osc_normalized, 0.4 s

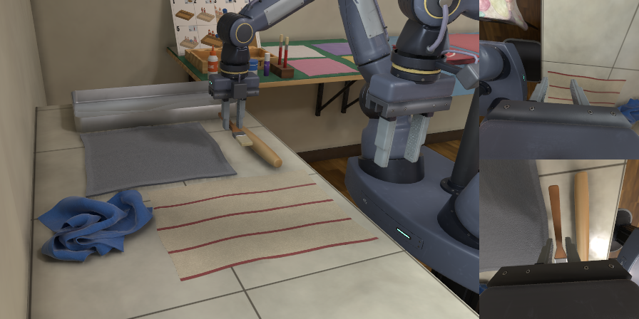R 438 -292 72, 0 -1 -100, -100 3 0, 24. L 363 189 198, 0 0 -100, 100 1 0, 45. Base. Camera 811 659 480, -34 -83 -44, -93 37 3

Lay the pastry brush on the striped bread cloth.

[0.014, 0.348, 0.001, 0.009, -0.009, 0.013, 0.67, 0.000, 0.000, 0.000, 0.000, 0.000, 0.000, 0.19, 0.000, 0.000, 0.000]
